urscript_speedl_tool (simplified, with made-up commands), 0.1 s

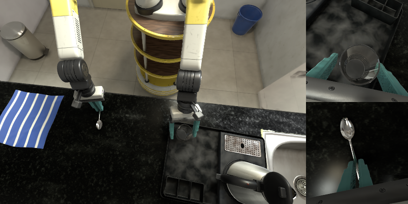R -259 680 230, 2 99 -17, -100 0 -9, 9. L 134 645 98, 5 83 -55, -100 0 -9, 87. Camera 694, 0 93 36, 100 -1 0

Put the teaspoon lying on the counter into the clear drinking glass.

right: speedl(in_tool([0.000, 0.000, 0.000, 0.00, 0.00, 0.00]), a=5)
right: rq_move(254)
left: speedl(in_tool([0.000, 0.000, 0.000, 0.00, 0.00, 0.00]), a=5)
left: rq_move(51)
